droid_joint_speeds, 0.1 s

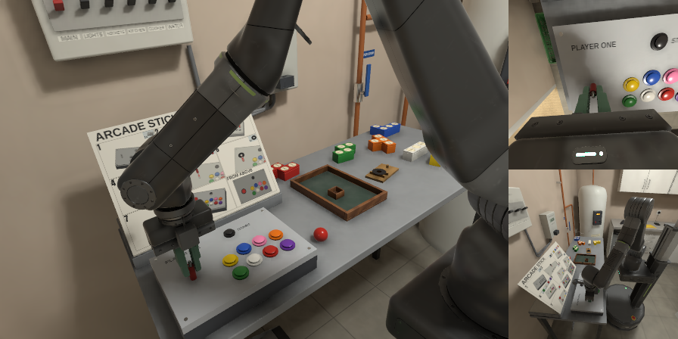R joints -53 46 85 0 49 53, 419 374 891, 0 0 -100, 0 -100 0, 12. Torso joints 468. Base. Camera -24 470 1305, 77 -45 -46, -54 -84 -9

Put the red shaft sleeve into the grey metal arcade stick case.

[-0.01, 0.01, 0.00, 0.00, -0.01, 0.01, 1.00, -0.001, 0.000, 0.000, 0.00]
